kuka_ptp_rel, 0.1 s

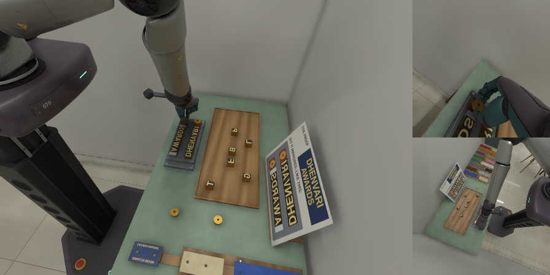R joints -1 77 32 108 -54 -7 -35, 332 293 51, 1 -1 -100, -12 99 -1, 18, tips 15 29 124, 24 64 125, 6 62 125, -9 40 59, -21 39 53. Torso joints 866. Base. Camera 546 -294 610, -14 67 -73, 98 22 1

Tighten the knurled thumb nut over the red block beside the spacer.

GRIP(3.3)
